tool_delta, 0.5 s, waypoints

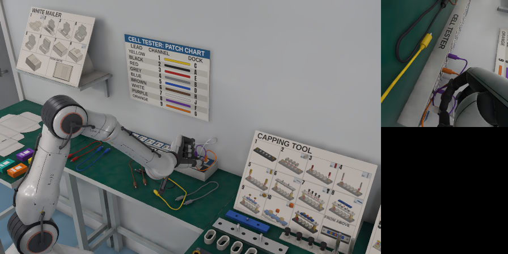R 34 902 1343, 83 38 40, -43 0 90, 0, tips 24 56 155, 31 75 158, 10 63 92, -14 60 82, -31 59 74. Base. Camera 983, 0 49 87, 100 1 0

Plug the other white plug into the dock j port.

R505499501501502499507t500490501i493513499m499500510r500498510l500499506 B500500500
